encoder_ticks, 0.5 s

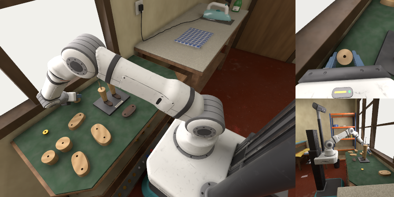R joints -22 59 78 -63 51 -58, 749 110 822, 41 -58 -70, -81 -58 0, 47. Torso joints 481. Base. Camera 48 319 1443, 40 -53 -75, -81 -58 -2
1799,2717,2938,1332,2627,1384,47,481,0,0,2048

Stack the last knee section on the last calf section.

1803,2565,2994,1422,2713,1310,39,481,0,0,2048
